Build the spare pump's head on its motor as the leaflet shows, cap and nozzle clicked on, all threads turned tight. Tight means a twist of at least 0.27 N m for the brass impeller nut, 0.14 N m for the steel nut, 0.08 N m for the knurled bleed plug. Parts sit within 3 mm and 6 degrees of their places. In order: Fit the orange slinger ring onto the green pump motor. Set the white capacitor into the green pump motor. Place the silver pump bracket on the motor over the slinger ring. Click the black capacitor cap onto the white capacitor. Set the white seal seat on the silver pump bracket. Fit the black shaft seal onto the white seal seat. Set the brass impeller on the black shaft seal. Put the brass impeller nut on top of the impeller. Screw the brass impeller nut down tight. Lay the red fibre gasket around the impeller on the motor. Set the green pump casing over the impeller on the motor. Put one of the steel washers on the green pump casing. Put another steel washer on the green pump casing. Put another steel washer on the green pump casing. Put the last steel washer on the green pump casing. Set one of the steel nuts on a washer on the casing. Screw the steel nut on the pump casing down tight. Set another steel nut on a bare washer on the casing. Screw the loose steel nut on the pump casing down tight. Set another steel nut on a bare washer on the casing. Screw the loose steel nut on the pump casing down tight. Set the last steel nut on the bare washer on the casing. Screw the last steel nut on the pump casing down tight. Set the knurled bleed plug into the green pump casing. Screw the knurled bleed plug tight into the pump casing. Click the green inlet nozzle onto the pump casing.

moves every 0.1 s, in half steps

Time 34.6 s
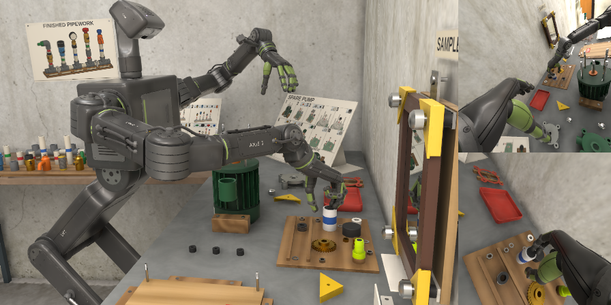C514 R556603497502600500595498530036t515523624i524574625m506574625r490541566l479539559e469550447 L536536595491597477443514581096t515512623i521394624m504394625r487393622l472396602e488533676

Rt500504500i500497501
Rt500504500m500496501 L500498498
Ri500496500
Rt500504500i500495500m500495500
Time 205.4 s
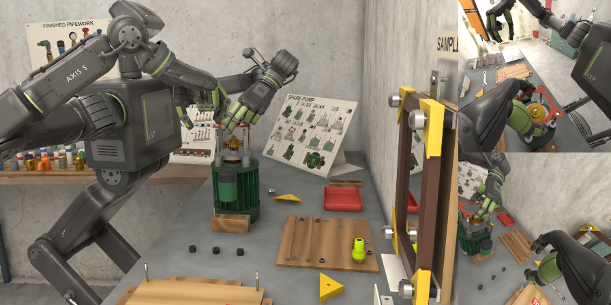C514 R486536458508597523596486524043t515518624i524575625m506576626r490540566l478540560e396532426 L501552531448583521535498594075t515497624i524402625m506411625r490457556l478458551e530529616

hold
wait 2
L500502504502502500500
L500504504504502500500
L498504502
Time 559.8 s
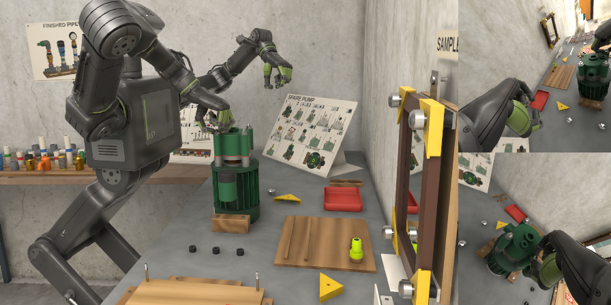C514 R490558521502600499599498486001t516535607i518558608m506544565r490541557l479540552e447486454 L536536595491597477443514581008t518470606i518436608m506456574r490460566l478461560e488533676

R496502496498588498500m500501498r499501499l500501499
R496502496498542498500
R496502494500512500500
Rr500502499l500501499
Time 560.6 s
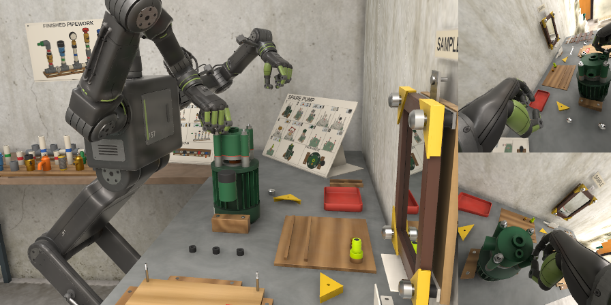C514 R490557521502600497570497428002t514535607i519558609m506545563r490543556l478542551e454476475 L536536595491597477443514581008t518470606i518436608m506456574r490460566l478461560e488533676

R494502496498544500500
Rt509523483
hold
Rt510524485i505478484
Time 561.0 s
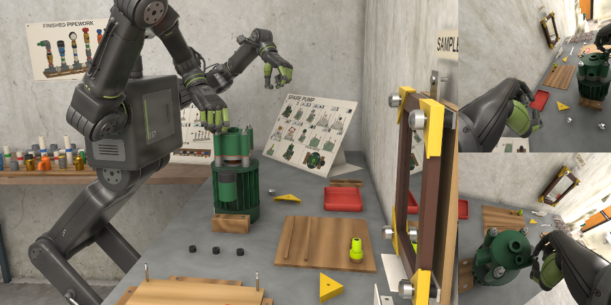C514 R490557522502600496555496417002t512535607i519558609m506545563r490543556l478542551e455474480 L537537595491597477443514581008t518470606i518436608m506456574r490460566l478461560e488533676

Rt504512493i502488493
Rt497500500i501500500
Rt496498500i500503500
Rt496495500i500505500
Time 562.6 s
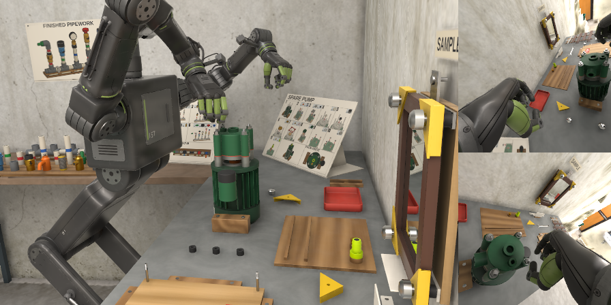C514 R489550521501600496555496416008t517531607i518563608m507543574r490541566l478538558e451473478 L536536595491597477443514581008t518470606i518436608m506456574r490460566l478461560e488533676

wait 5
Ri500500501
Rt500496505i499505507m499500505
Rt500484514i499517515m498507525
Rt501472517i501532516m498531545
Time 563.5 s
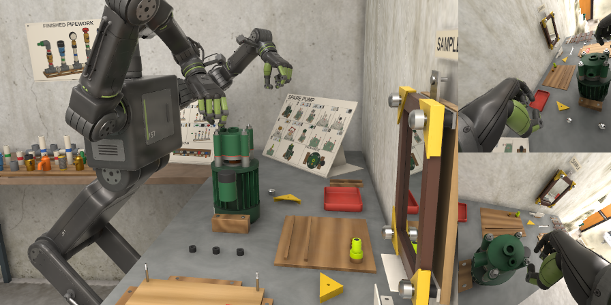C514 R489550521501600496555496416023t518522616i516575619m507545589r490540566l478539559e451473478 L536536595491597477443514581008t518470606i518436608m506456574r490460566l478461560e488533676

Rt498464511i506535509m497556544
Rt498473504i505522502m501555526
Ri505508499m503534506
Rt499493499i503504499m503515500
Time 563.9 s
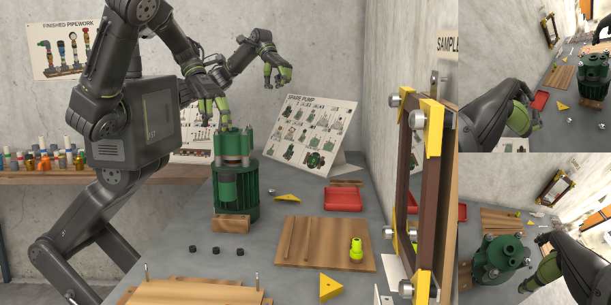C514 R489550521501600496555496416096t516491624i522603625m505601626r490540566l478539559e451473478 L536536595491597477443514581008t518470606i518436608m506456574r490460566l478461560e488533676

hold
hold
R512490491t500507501i500490501m500492500
R529480480t500511501i500484501m500488499
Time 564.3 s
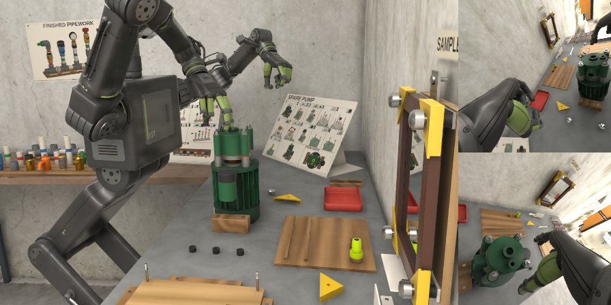C514 R491549520501600496555496416095t515491624i524600625m506602625r490540566l478539559e451473478 L536536595491597477443514581008t518470606i518436608m506456574r490460566l478461560e488533676

R554472465502498500500t500515501i500486501m500489500
R577470452t500513500i500488500m500488500
R595478441t500512500i500488500m500487500e512524467
R605490436500498500500t500514500i500489500m500488500e521528473
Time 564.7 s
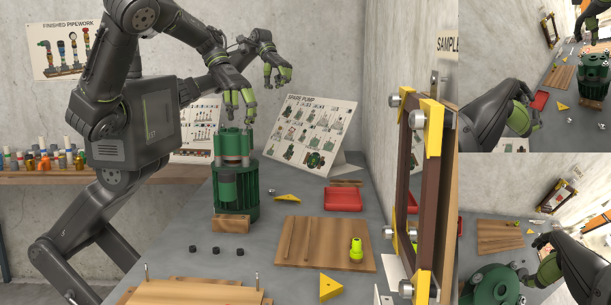C514 R508544510500600497556497417062t515508624i524583625m506586625r490540566l478539559e453477470 L536536595491597477443514581008t518470606i518436608m506456574r490460566l478461560e488533676

R609496434500496498500t500513500i500488500m500488500e527532477
R610498432500496498500t500511500i500488500m500488500e531534482
R610498432t500509500i500493500m500488500e533534488
R609498434500496498500t500508500i500494500m500495500e538536496
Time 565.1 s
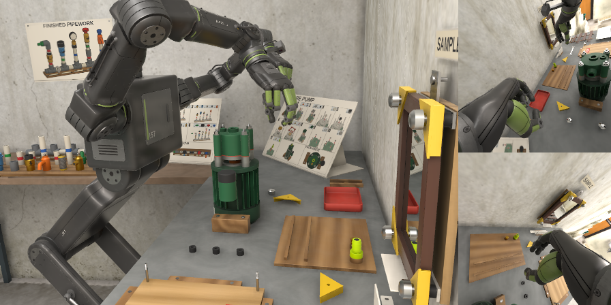C514 R532544495500600497557498418035t515521624i524571625m506572625r490540566l478539559e459485466 L536536595491597477443514581008t518470606i518436608m506456574r490460566l478461560e488533676

R607504436500496498500t500502500m500495500e540538502
R607516436502496498500t500503500e546544507
R601536438502496498500t500505499i500496499m500496499e550552507
R591558443500496498500t500502500i500499500m500499500e553558509
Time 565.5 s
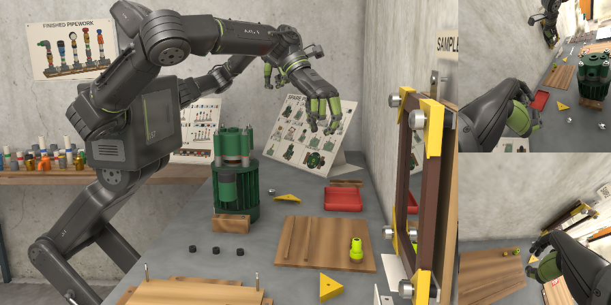C514 R551548483499600498559499420028t515525624i524568625m506568625r490540566l478539559e469494466 L537536595491597477443514581008t518470606i518436608m506456574r490460566l478461560e488533676

R576582456500496498500i500501500e549562509
R558600467500496498500i500502500e544576500
R539614478500496498500i500501500e538584492
R525622485502496498500e532576494
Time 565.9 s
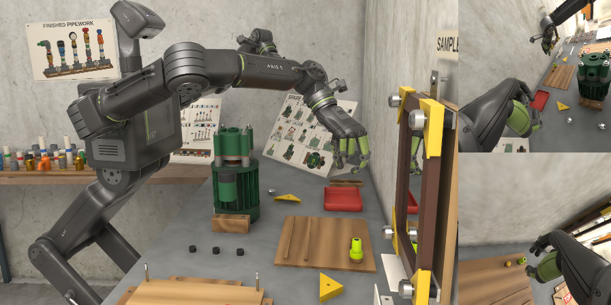C514 R565572474499600498562499422028t515526624i524568625m506568625r490540566l478539559e478510466 L537537595491597477443514581008t518470606i518436608m506456574r490460566l478461560e488533676

R519624489
R516620491e524584499
R512604493
R508582494500498500500
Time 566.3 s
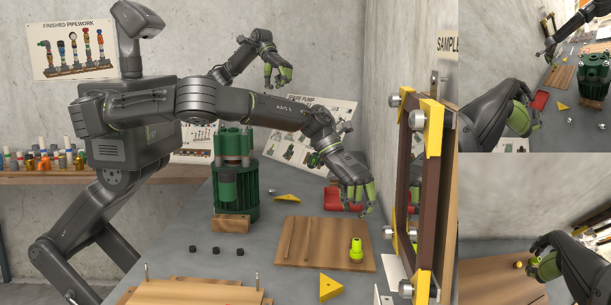C514 R569597472499600498563500422028t515526624i524568625m506568625r490540566l478539559e483526466 L537536595491597477443514581008t518470606i518436608m506456574r490460566l478461560e488533676

R504558498
R500542498
R498520498
hold
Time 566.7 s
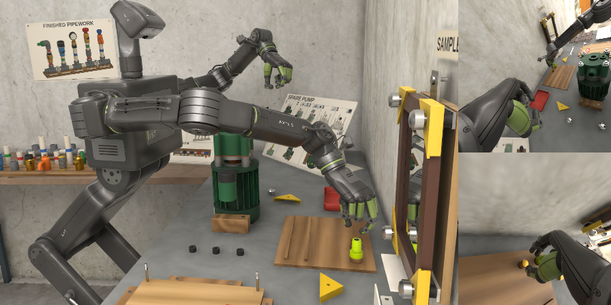C514 R569605472499600498564499423028t515526624i524568625m506568625r490540566l478539559e484532467 L537536595491597477443514581008t518470606i518436608m506456574r490460566l478461560e488533676

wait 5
R498496500
hold
hold
hold
R496502500502492500500
R496508500502480500500
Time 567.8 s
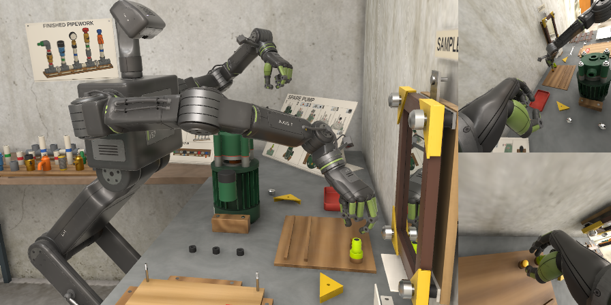C514 R569604472499600498564500423028t515526624i524568625m506568625r490540566l478539559e484532467 L537536595491597477443514581008t518470606i518436608m506456574r490460566l478461560e488533676

R496516498500468500500
R498520500500460498500e489504477
R496522500500466498500e489508479
R496518500500480500500e495510490
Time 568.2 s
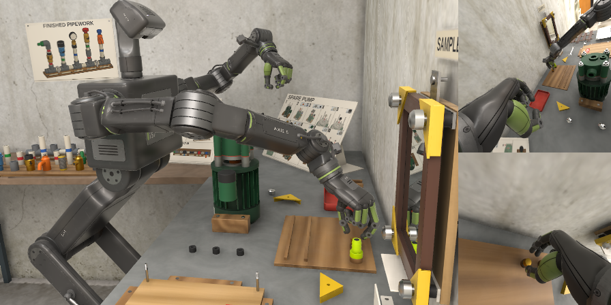C514 R569609472499600498582500442028t515526624i524568625m506568625r490540566l478539559e481534461 L536536595491597477443514581008t518470606i518436608m506456574r490460566l478461560e488533676

R498522500
R500520500500498500500
R498514500
Rt500505500i500495500m500495500
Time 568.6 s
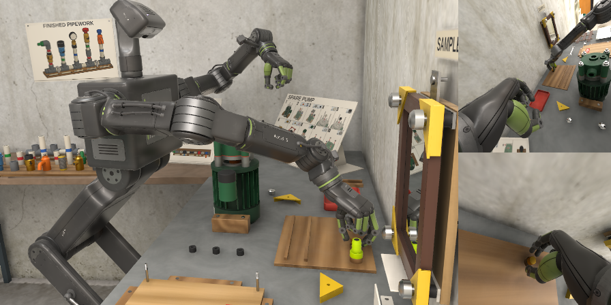C514 R569614472498600498584500446028t515526624i524568625m506568625r490540566l478539559e481536462 L537537595491597477443514581008t518470606i518436608m506456574r490460566l478461560e488533676

hold
Rt500505500i500495500m500495500
Rt500504500i500495500m500495500
Rt500504500i500495500m500495500
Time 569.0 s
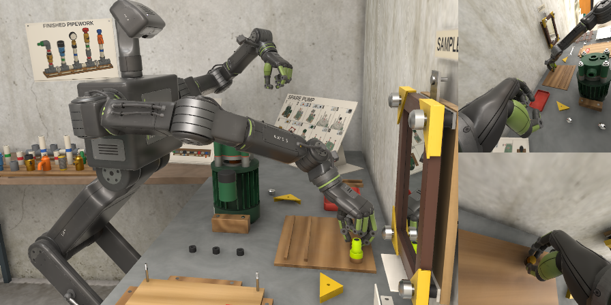C514 R569614472499600498584500446017t515530625i524563625m506562625r490540566l478539559e481536461 L536536595491597477443514581008t518470606i518436608m506456574r490460566l478461560e488533676

Rt499500500i500495500m500495500
Ri500495500m500495500
Rt500505498i499498499m500498499
Rt502517495i499495498m500495497r500500498l501500499
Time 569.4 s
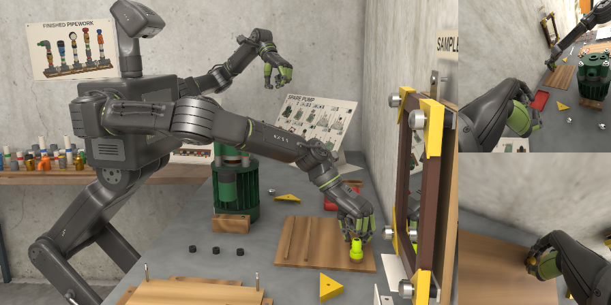C514 R569614472499600498584500446013t515529625i524558626m506558626r490540566l478539559e481536461 L537536595491597477443514581008t518470606i518436608m506456574r490460566l478461560e488533676

Rt503527491i498492496m500492495r500500497l501500497
Rt503527490i498489496m499489495
Ri498488495m499488494r500500497
Rr500500497l501501498
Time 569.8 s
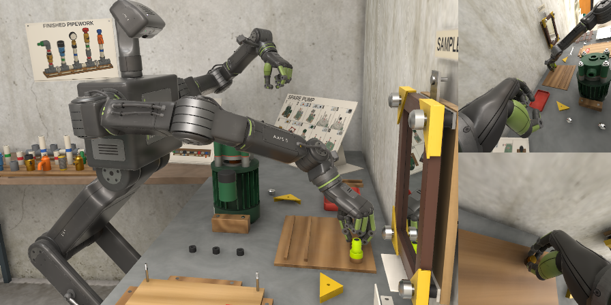C514 R569614472499600498584500446010t516534624i524559625m506559625r490540563l479539556e481536461 L536536595491597477443514581008t518470606i518436608m506456574r490460566l478461560e488533676

Rl501501498
Rr500500497l500501498
R498496500
R498488500r500501497l500500498
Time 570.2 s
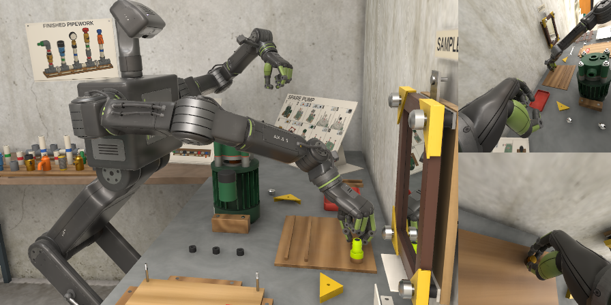C514 R569614472499600498584500445009t516534624i525558625m506559625r490540560l479540554e481536461 L537536595491597477443514581008t518470606i518436608m506456574r490460566l478461560e488533676

R498480500
R498478498l500501498
R496476498r499501498
R496464500
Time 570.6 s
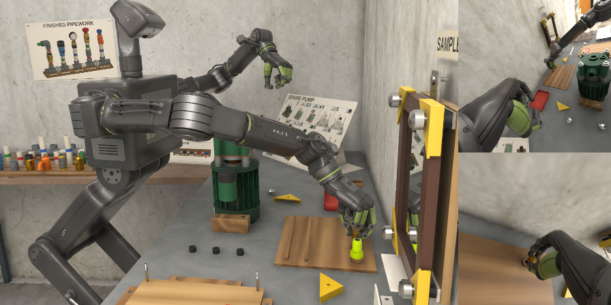C514 R569609472499600498584500446009t516534624i525558625m506559625r490541557l478541552e481534461 L537536595491597477443514581008t518470606i518436608m506456574r490460566l478461560e488533676

R492448504
R473428518498496500500r500502499l500501499e485448487
R452412535496492502500e475430481
R438404545496492502500e471430482
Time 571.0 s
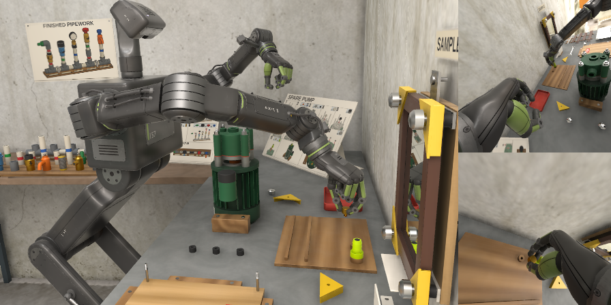C514 R562593478498600496586500448009t516534624i525558625m506559625r490543556l478542551e477524458 L537536595491597477443514581008t518470606i518436608m506456574r490460566l478461560e488533676

R433400550496490504500e467428486
R429402552494488504500e468428494
R431402554492488504500
R431402552492488504500
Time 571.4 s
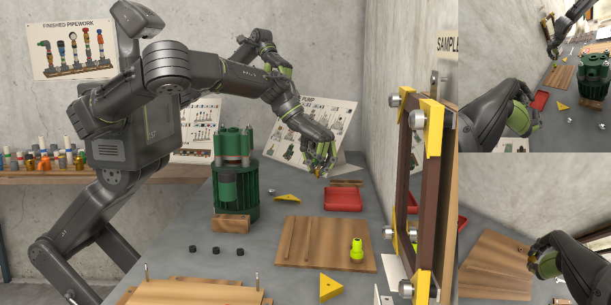C514 R550574487497600492589499455009t516534624i525558625m506559625r490543556l478542551e470508456 L536536595491597477443514581008t518470606i518436608m506456574r490460566l478461560e488533676

R429400552494486504500
R427402554492486504500e467436514
R423406556492486504500e469436520
R417420563492486504500e471444522
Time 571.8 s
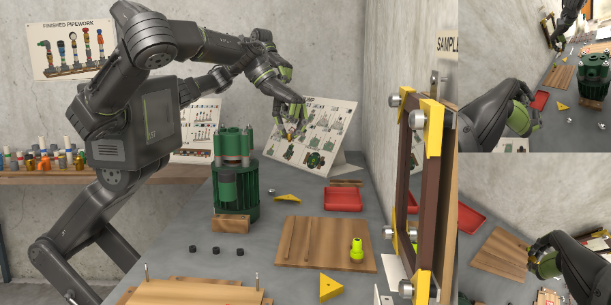C514 R535554499496599487593499464009t516534624i525558625m506559625r490543556l478542551e462495457 L536536595491597477443514581008t518470606i518436608m506456574r490460566l478461560e488533676

R412432569492486504500e473448525
R404452573492486504500e478452531
R400470578492486504500e482456537
R396488578492488504500e488460545
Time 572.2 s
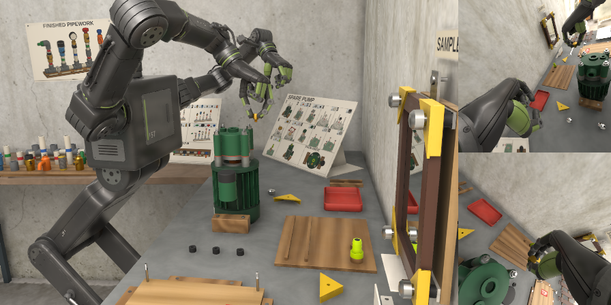C514 R513543517495598479597499475009t516534624i525558625m506559625r490543556l478542551e457485463 L536537595491597477443514581008t518470606i518436608m506456574r490460566l478461560e488533676

R396498578494490504500e493462550
R406502569496492502500
R423506556496494502500
R452514535498496502500
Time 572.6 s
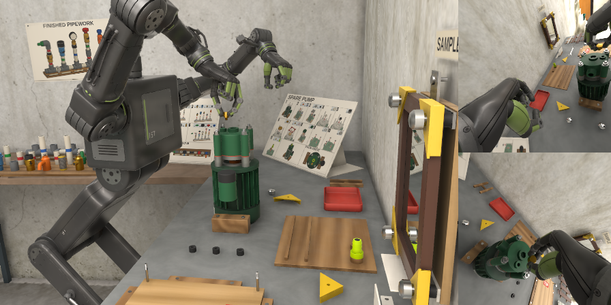C514 R496544531496597475598499480009t516534624i525558625m506559625r490543556l478542551e456478474 L536536595491597477443514581008t518470606i518436608m506456574r490460566l478461560e488533676

R479520515
R492516504
hold
R498500498500500502500
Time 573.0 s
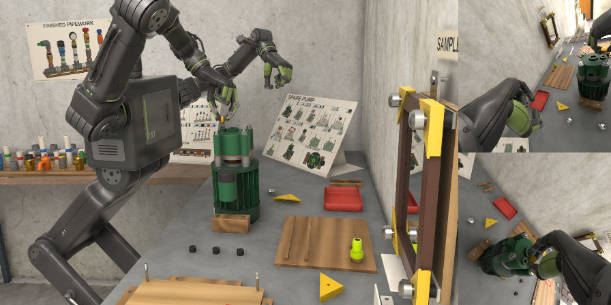C514 R494546532495597476598500480009t516534624i525558625m506559625r490543556l478542551e457477476 L536536595491597477443514581008t518470606i518436608m506456574r490460566l478461560e488533676

R498498498
hold
hold
R498506500500498494500
R498514500499498490500
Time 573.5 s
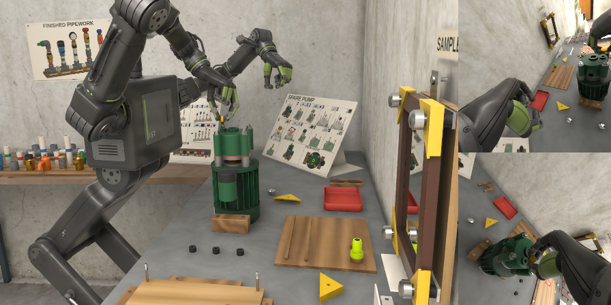C514 R494547532496597475598499481009t516534624i525558625m506559625r490543556l478542551e457477476 L536536595491597477443514581008t518470606i518436608m506456574r490460566l478461560e488533676

R498512498498498492500
R498506500
R498502500500500500500
R500502500
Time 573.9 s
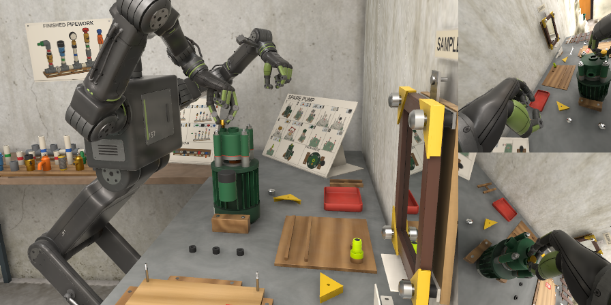C514 R494549532500597474598495482009t516534624i525558625m506559625r490543556l478542551e457477477 L536536595491597477443514581008t518470606i518436608m506456574r490460566l478461560e488533676

R500500500
R498500500502500500500t503524491i497487495
R498500496512500497500
R497500490522500495500
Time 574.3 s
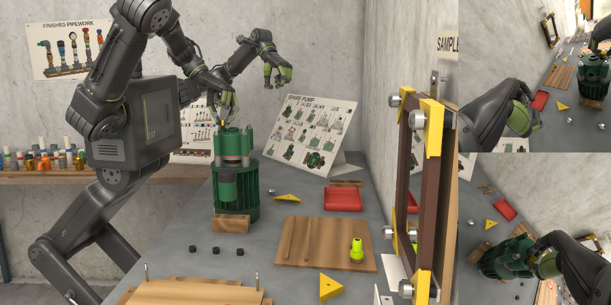C514 R494549533500597477598495481009t515534624i525558625m506559625r490543556l478542551e457478476 L536536595491597477443514581008t518470606i518436608m506456574r490460566l478461560e488533676

R495500488526500495500
R497502488524500497500
R498502494514500497500t502523491i497491497m500485493
Rt501520492i497492497m500486493
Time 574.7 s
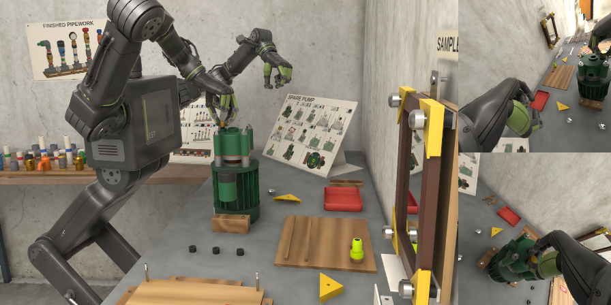C514 R494550531503600493598495481008t517535624i524556625m506560625r490543556l478542551e455481466 L536536595491597477443514581008t518470606i518436608m506456574r490460566l478461560e488533676

R498500498500500500500t501523491i497491496m500485493
hold
R498500496502508502500t501522491m499487494e497492510
R500500494508548504500t501521492i498492497
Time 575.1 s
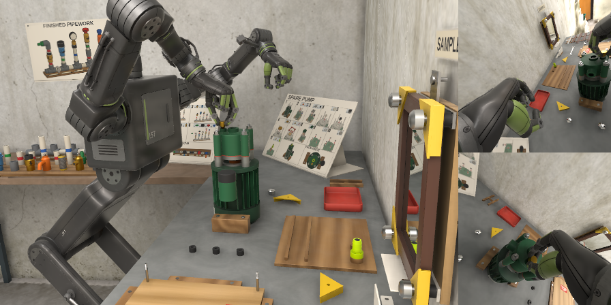C514 R494550531503600494598496479009t516535624i524556625m507561626r490543556l478542551e455481466 L536536595491597477443514581008t518470606i518436608m506456574r490460566l478461560e488533676

R502500492512594505500t500520492m498488494
R500500492508616504500t500519493m499487494e513466597
R498498492502620502500i498492497e512472604
R496498492498620500500t499519493e515484595
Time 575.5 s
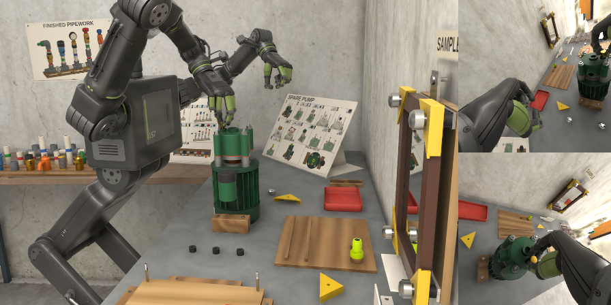C514 R494550531499600500556500417009t517534624i524557625m506560625r490543556l478542551e457475484 L537537595491597477443514581008t518470606i518436608m506456574r490460566l478461560e488533676

R496498494498612500500t499514495i499494498m500491496e534510566
R494498494500570500500t499505499i500498500m500497499
Rt500499500i500501500m500501500e516512507
Rt500498500i500504500m499503500
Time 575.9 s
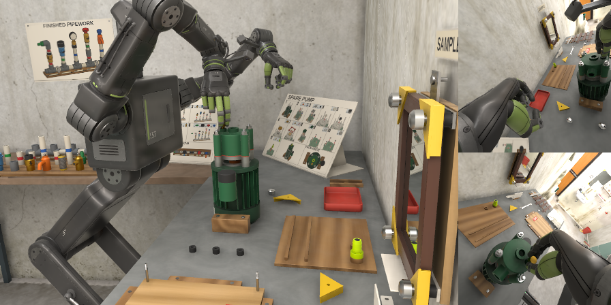C514 R494549531500600500505500400012t517532625i524557625m507560625r490543556l478542551e462476492 L537536595491597477443514581008t518470606i518436608m506456574r490460566l478461560e488533676

Rt500497499i500506500m499506500
Rt498496499i500508500r500498504l500498503
Rt497497499m500503500r500499504l500499503
R500500500500492500500i500503500r500498507l501498506e496494506
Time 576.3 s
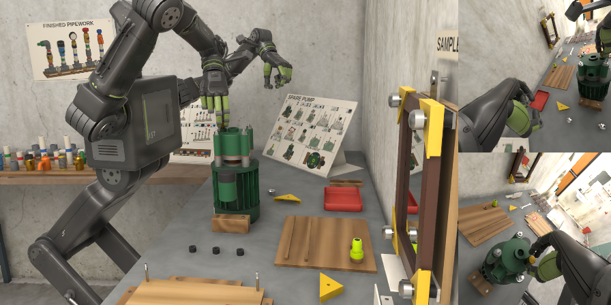C514 R494549531500600500505500400023t516528624i524565625m506566625r490542559l478541553e462476492 L536536595491597477443514581008t518470606i518436608m506456574r490460566l478461560e488533676

R500500498500450500500t499500500r500500504l500499503e475482491
R500500498500406500500r500500504l501498504
R498498498500384500500r500500502l501499503
R498498498500380500500r500500502
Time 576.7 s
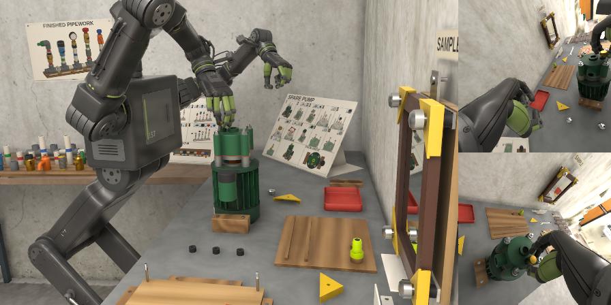C514 R494550531499600499559500419023t515527624i524565625m506566625r490541564l479539558e458475483 L536536595491597477443514581008t518470606i518436608m506456574r490460566l478461560e488533676

R498498498502382498500r500500502
R500498500502380500500r500499501l500500501
R500498500500384500500r500499501
R498498498500386498500r500499501
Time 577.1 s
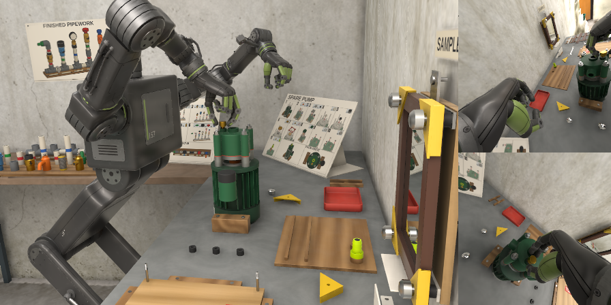C514 R494550531499600499600501494023t515528624i524565625m506566625r490540565l479539559e455488458 L536536595491597477443514581008t518470606i518436608m506456574r490460566l478461560e488533676

R498500498500392498500e483586411
R498500498500400500500
R498498500500412500500
R500498500502426500500
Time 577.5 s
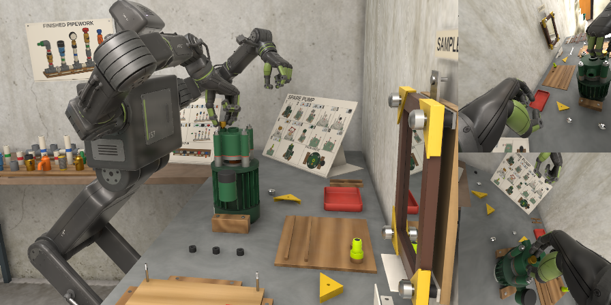C514 R494550531499600499577502564023t515528624i524565625m506566625r490540566l479539559e454506443 L536536595491597477443514581008t518470606i518436608m506456574r490460566l478461560e488533676

R500498498500434500500
R498500496500438500500
R498500498500440500500
R498500498500440498500e527534509
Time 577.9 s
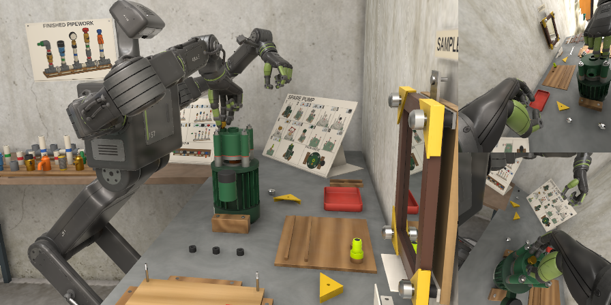C514 R494550531499600499540501592023t515528624i524565625m506566625r490540566l479539559e458516441 L536536595491597477443514581008t518470606i518436608m506456574r490460566l478461560e488533676

R498498498500440498500
R498498498500440500500
R498498498500428500500
R498500498500404500500e561532549
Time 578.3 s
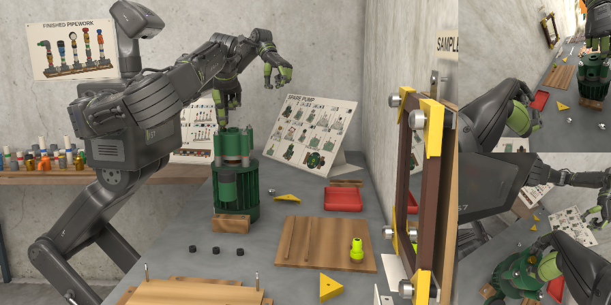C514 R494550531499600499492501600023t515528624i524565625m506566625r490540566l479539559e465524445 L536536595491597477443514581008t518470606i518436608m506456574r490460566l478461560e488533676

R498500498500388500500
R498498500500380498500e568510580
R496498500500380498500t500504500i500496500m500496500e561494587
R496498498498380498500e553486591
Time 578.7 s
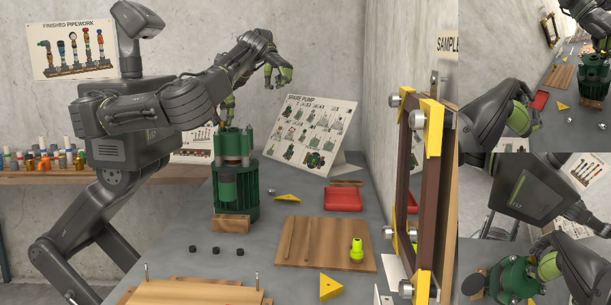C514 R494550531500600500420500560022t515528624i524565625m506565625r490540566l479539559e479527460 L537537595491597477443514581008t518470606i518436608m506456574r490460566l478461560e488533676

R496500498498400500500m500495500
R498500498498448500500t500498500i500496500m500495500
R498498498498508498500i500496500m500495500e496492494
R498498496498568498500i500496500m500495500
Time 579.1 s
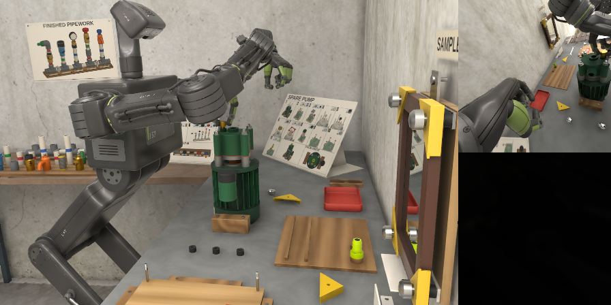C514 R494550531499600499403499524016t515529624i524560625m506559625r490540566l479539559e484526469 L537536595491597477443514581008t518470606i518436608m506456574r490460566l478461560e488533676

R496498496500606498500m500495500e451488419
R498500498500620500500t500505500i499499500m500498499
R500500498500622500500t501512498i499497499m500495497r500500498l500501498e429480414
R502500498500624500500t501518495i498494497m500492495r500500497l501500497
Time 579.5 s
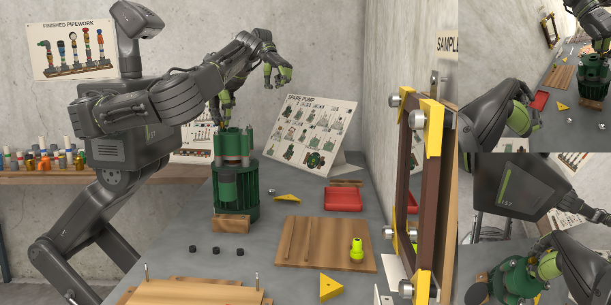C514 R493551531499600498451501587013t515531624i524558625m506559626r490540566l479539559e472523452 L536536595491597477443514581008t518470606i518436608m506456574r490460566l478461560e488533676

R500498498502612498500t502518494i498492497m499490495
R498498498502588498500t501518494i498490496m499487494r500500497l501500497e438462457
R500498500502570498500r500500497
R500498500502562500500t501515495i499491497m500488495l500500498
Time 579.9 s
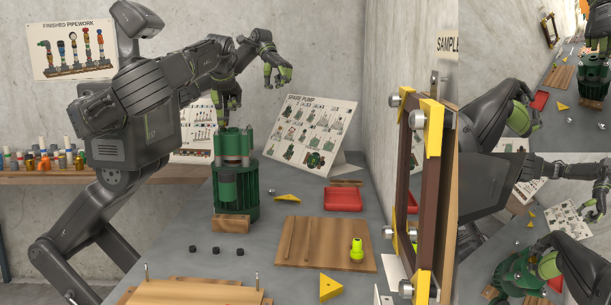C514 R494551531499600499517501598010t516532624i523557625m506558625r490540562l479539555e459515442 L536536595491597477443514581008t518470606i518436608m506456574r490460566l478461560e488533676

R500496498500562500500t501514496i499492498m500490496r500500497l500500498
R500498498500560500500t500512496i499494498m500491496l500500498e464450498
R498498498500560498500t500513496m499490496r500501497l500501498
R498498496500560498500t500512496m499491496l500501498
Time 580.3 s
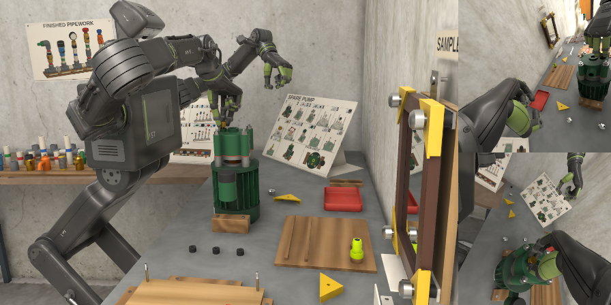C514 R494551531499600499559501581011t515532624i524557625m507559626r490540559l479540553e451506441 L536537595491597477443514581008t518470606i518436608m506456574r490460566l478461560e488533676

R498498496500566500500t501513496m499490496
R498498496500578500500t501515495i498493497m499489495r499501498l500501499
R498498498500590500500t501518494i498491497m499488494l500501499
R498498498500602500500e501408584
